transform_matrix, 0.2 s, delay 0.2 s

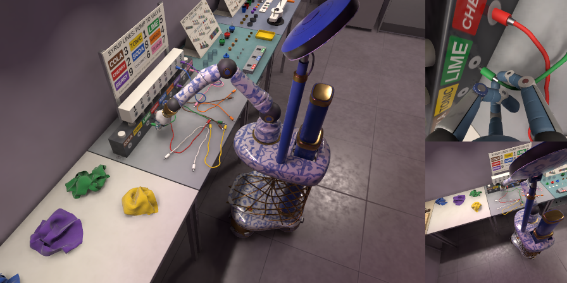R 657 180 910, 56 -4 -83, -83 6 -56, 17, tips 0 28 100, 9 6 146, -10 5 146. Base. Camera -143 1226 2169, 27 -62 -74, -92 -39 -1
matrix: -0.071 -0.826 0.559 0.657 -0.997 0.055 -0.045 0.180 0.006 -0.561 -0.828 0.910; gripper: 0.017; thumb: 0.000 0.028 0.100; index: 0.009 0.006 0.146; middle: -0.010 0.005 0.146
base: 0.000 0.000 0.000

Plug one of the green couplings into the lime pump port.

matrix: -0.109 -0.838 0.535 0.668 -0.994 0.093 -0.058 0.180 -0.001 -0.539 -0.843 0.910; gripper: 0.002; index: 0.001 0.004 0.143; middle: -0.002 0.005 0.142
